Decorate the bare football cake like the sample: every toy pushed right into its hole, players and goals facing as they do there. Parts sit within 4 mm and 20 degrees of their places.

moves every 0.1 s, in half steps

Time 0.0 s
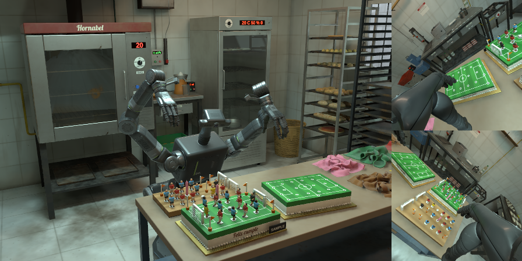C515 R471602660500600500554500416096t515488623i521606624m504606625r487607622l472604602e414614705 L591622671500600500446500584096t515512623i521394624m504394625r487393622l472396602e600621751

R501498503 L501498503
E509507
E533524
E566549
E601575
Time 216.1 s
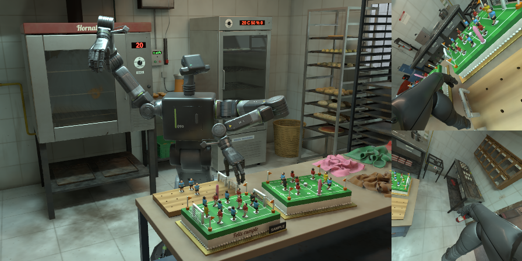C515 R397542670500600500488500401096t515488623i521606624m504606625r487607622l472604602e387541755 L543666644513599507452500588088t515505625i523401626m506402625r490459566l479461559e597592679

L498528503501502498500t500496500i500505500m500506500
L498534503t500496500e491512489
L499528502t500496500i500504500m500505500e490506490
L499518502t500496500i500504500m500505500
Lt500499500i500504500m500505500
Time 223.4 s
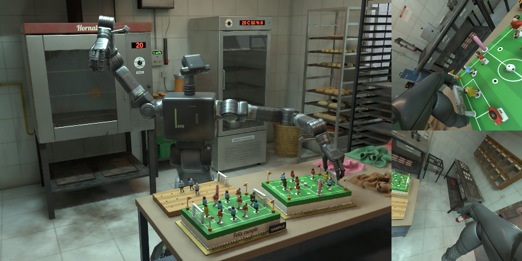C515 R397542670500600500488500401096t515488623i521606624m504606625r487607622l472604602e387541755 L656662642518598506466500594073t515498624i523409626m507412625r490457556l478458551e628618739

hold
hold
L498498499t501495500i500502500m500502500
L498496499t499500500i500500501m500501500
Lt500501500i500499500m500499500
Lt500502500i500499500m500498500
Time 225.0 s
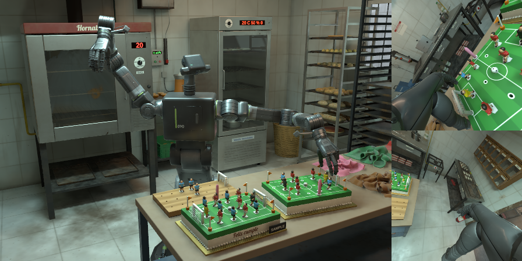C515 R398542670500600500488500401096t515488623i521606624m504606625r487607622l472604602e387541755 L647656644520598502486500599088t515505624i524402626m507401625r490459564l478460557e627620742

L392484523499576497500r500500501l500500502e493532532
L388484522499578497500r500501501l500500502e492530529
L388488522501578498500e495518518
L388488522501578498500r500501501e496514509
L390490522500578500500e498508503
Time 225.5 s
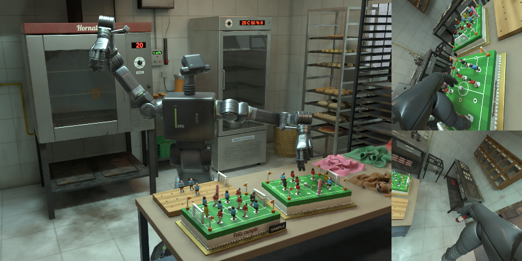C515 R397542670500600500488500401096t515488623i521606624m504606625r487607622l472604602e387541755 L624653649520597490542500591088t515505624i524402626m507401625r490459565l478461559e626626748

L389492523500580500500e499504497
L389494523500580500500
L390494522498580499500
L390496522498578499500
L390496522500578500500e507480466
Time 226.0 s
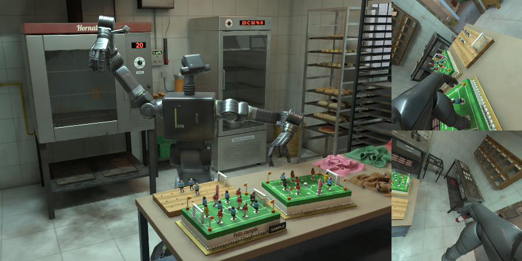C515 R397542670500600500488500401096t515488623i521606624m504606625r487607622l472604602e387541755 L595652655510597477592500540088t515505624i524402626m507401625r490460566l478461560e626624746

L390498522500578500500
L392498520500578500500
L394500519500578500500
L394500519499578502500
L393502518499578502500
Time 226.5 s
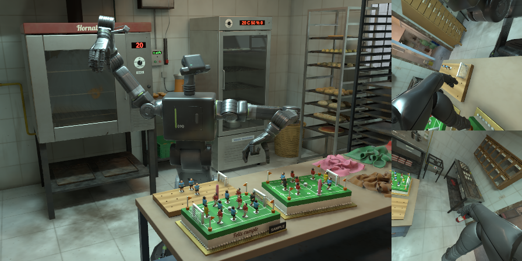C515 R397542670500600500488500401096t515488623i521606624m504606625r487607622l472604602e387541755 L569651660494597475597500476088t515505624i524402626m507401625r490460566l478461560e628613733

L393504518499578502500
L393506518497578501500e475430398
L393508518498578503500e466446391
L393510518498578503500
L397510516499576504500
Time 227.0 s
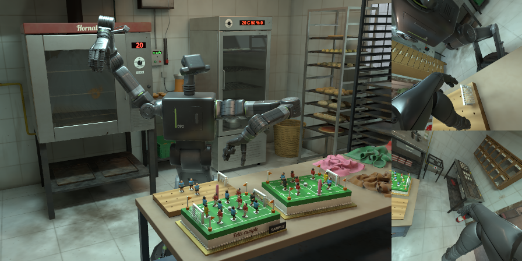C515 R397542670500600500488500401096t515488623i521606624m504606625r487607622l472604602e387541755 L543653665478596482562500422088t515505624i524402626m507401625r490460566l478461560e621598708

L418516514499560502500
L446518509499540502500
L473522503499520502500
L492524502
L502528501
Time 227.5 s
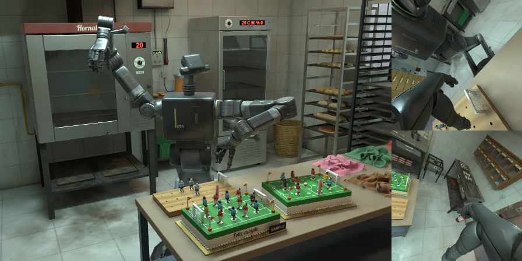C515 R397542670500600500488500401096t515488623i521606624m504606625r487607622l472604602e387541755 L532659667474596488541500409088t515505624i524402626m507401625r490460566l478461560e612595693

L502532501500500500500e498502496
L500532500
L498530499
L500520500
L500512500
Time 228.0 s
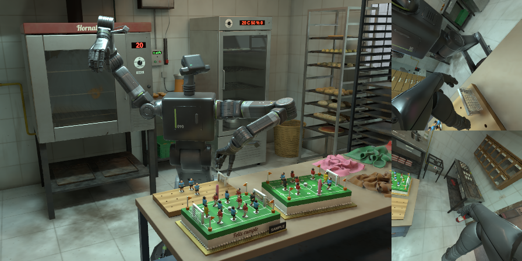C515 R397542670500600500488500401096t515488623i521606624m504606625r487607622l472604602e387541755 L533666667474596488541500409088t515505624i524402626m507401625r490460566l478461560e611597691

hold
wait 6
L502500501
hold
hold
hold
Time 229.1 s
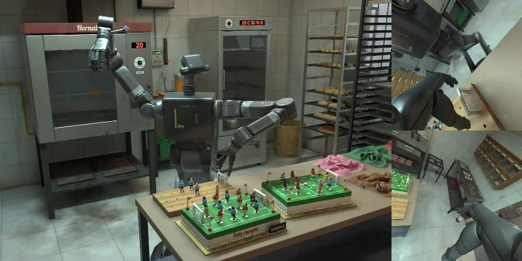C515 R397542670500600500488500401096t515488623i521606624m504606625r487607622l472604602e387541755 L533666667474596488541500409088t515505624i524402626m507401625r490460566l478461560e611597691

L499512502t500496500i500501500m500503500
L497526501t500494500i500504500m500505500
L499532502m500505500
L499528502t500495500i500503499m500505500
L500518500t500494500i500503499m500505500
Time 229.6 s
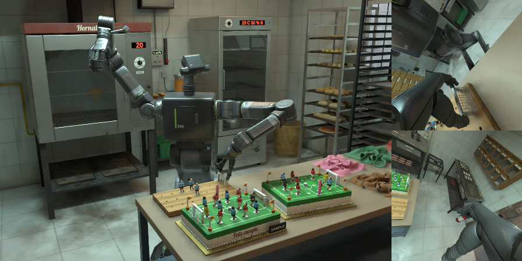C515 R397542670500600500488500401096t515488623i521606624m504606625r487607622l472604602e387541755 L533671667474596488541500409077t515499624i524406626m506407625r490460566l478461560e610599690

L500510500t500499500i500504500m500505500
Li500506500m499500500
Li500506500
Li500505500
Lt500497500i500501500m501501500
Lt501492501i500502500m501504500r500500499l501500499
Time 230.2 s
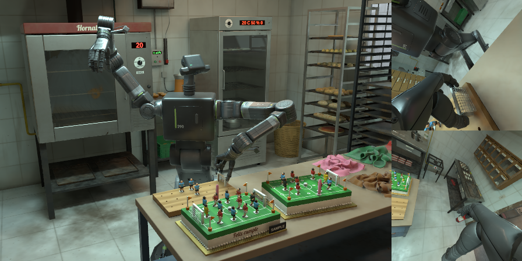C515 R397542670500600500488500401096t515488623i521606624m504606625r487607622l472604602e387541755 L533673667474596488541500409074t515499624i524412625m506407625r490460566l478461560e610600690

Lt501488501i500504500m501505500r500500497l501500497
Lt501489501
L500498500i499505500m500505500r500500497
L500496500r500500497l501500498
L499488502l501500498
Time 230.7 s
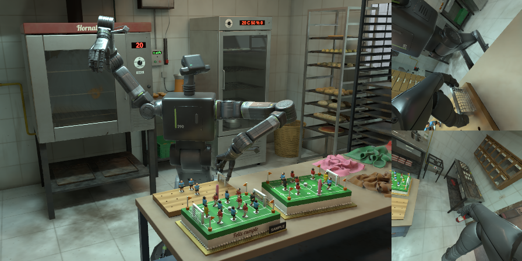C515 R397542670500600500488500401096t515488623i521606624m504606625r487607622l472604602e387541755 L533673667474596488541500409072t515497625i524412625m506408625r490460562l479460556e610600690

L497478501r500500497l500500498
L500468500l500500498
L500460500t500490500r500499497l500500498e501484506
L502456497500494500500e506484512
L508458491500484500500r500499498l500499498e512488521
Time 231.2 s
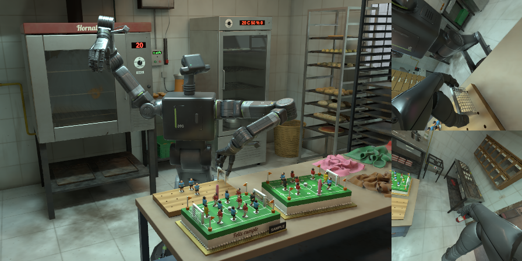C515 R397542670500600500488500401096t515488623i521606624m504606625r487607622l472604602e387541755 L533665667474596488541500409072t515497624i524412625m506408625r490459558l479460553e611597692

L521464483500466500500e528494541
L535466473500446500500
L544466465500430500500r499499499l500499499
L546470461502424501500
L546474461502424501500
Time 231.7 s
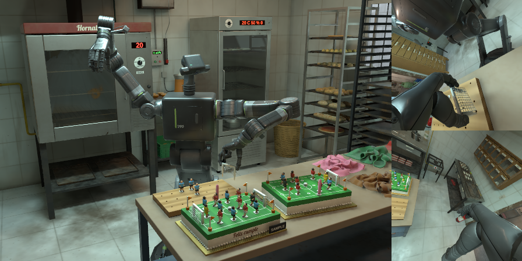C515 R397542670500600500488500401096t515488623i521606624m504606625r487607622l472604602e387541755 L541657660481596478577500436072t515497624i524412625m506408625r490458556l478459551e620598705

L544474460500424500500m500505500r500498499
L543476459501424498500
L543478459500424500500
L543480459500424500500
L544482457500424500500
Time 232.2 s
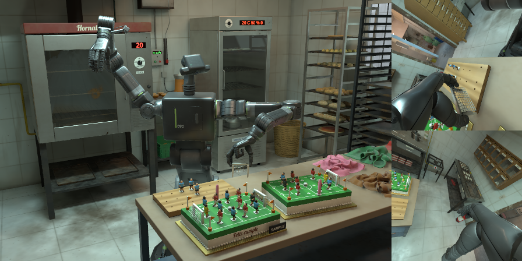C515 R397542670500600500488500401096t515488623i521606624m504606625r487607622l472604602e387541755 L553652650498596472600501494072t515497624i524412625m506408625r490457556l478459551e625604719

L544484457502424501500
L544486457502424501500
L544486457502424501500
L544488457500424500500
L545492456500424500500
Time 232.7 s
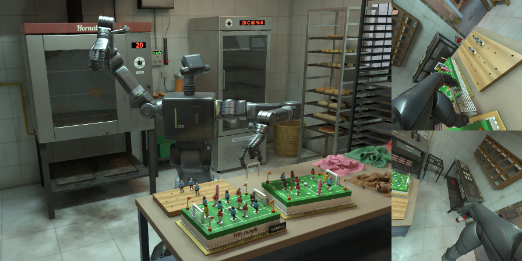C515 R397542670500600500488500401096t515488623i521606624m504606625r487607622l472604602e387541755 L564649640514596477584501555072t515497624i524412625m506408625r490457556l478459551e626606723

L545494456500424500500
L546496454502422501500e492478473
Re497496505 L546498454500422500500e489470466
L546502454500422500500e486466461
L546506454500424500500
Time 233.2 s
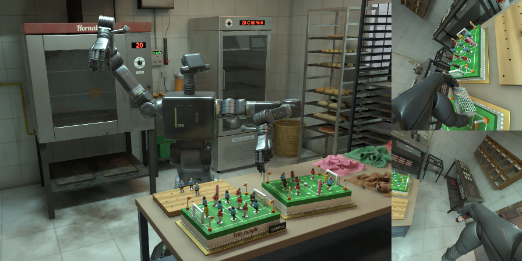C515 R397542670500600500488500401096t515488623i521606624m504606625r487607622l472604602e387541755 L575648631524596488541501591072t515497624i524412625m506408625r490457556l478459551e624601717

L549508454500424500500
L549510454500422500500
L542512461500432500500
L529512472500450500500
L517512483500470500500
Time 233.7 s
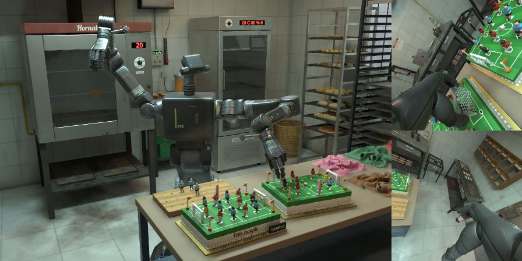C515 R397542670500600500488500401096t515488623i521606624m504606625r487607622l472604602e387541755 L587651621525597505479501598072t515497624i524412625m506408625r490457556l478459551e619595704

L507512493
L501510498498496499500
L499508502
L499504502
hold
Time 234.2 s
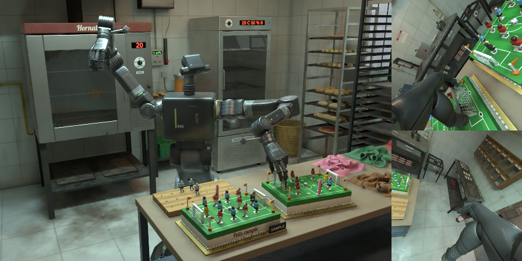C515 R397542670500600500488500401096t515488623i521606624m504606625r487607622l472604602e387541755 L588654620525597505472502596072t515497624i524412625m506408625r490457556l478459551e618595703

hold
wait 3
L495502504501500506500
L490506508499502512500t499491500i500505500
L490508508
L495506504
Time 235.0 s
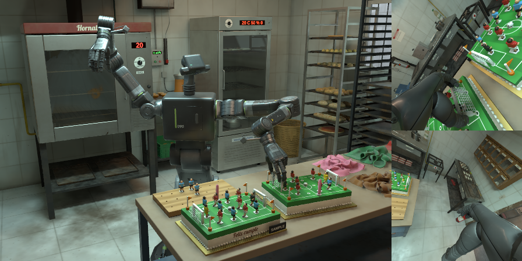C515 R397542670500600500488500401096t515488623i521606624m504606625r487607622l472604602e387541755 L586655621520598505473501596072t514497624i524413625m506408625r490457556l478459551e619596704

L501506498
L505508496
L507510497
L506510499
L503512499
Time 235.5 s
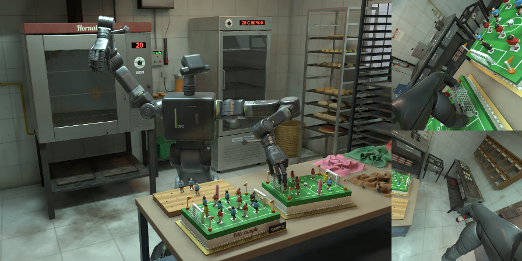C515 R397542670500600500488500401096t515488623i521606624m504606625r487607622l472604602e387541755 L588657621520598505473501596072t514497624i524413625m506408625r490457556l478459551e619597704

L500514500
L497518501
L497518501
L497516501
L498512499t501491501
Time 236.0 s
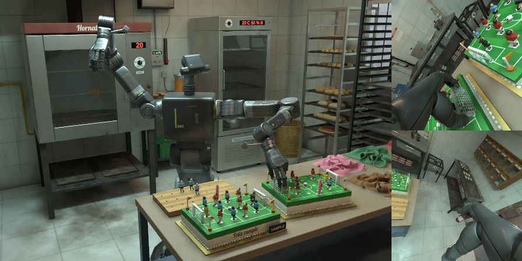C515 R397542670500600500488500401096t515488623i521606624m504606625r487607622l472604602e387541755 L587661621520598505473501596072t514497624i524413625m506407625r490457556l478459551e619598704

hold
L500502500
hold
hold
hold
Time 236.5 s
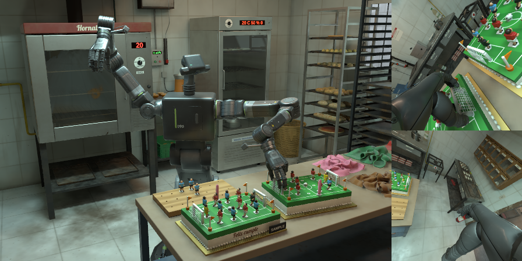C515 R397542670500600500488500401096t515488623i521606624m504606625r487607622l472604602e387541755 L587662621520598505473501596072t514497625i524413625m506408625r490457556l478459551e619598704

L500498500t501493500i499503500m500504499
L499496502t500498500i500501500m500501500
Lt500501500i500499500m500499500
Lt500501500i500499500m500499500
Lt500502500i500498500m500498500
L500496500t500502500i500497500m500497500
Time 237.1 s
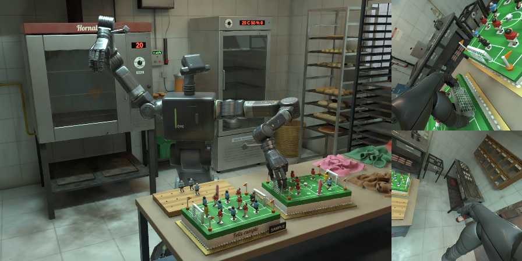C515 R397542670500600500488500401096t515488623i521606624m504606625r487607622l472604602e387541755 L587662621520598505473501596076t514499624i525411625m506405625r490457556l478459551e619598704

L498492499t500506500i500493500m500494500r500501501l500501501
L498484499t500504500i499490500m500496500r500501502l501502503
L498474499i499493500m500499500r500502506l501502505
L500466500t501501500r500501504
L500472500r500501506
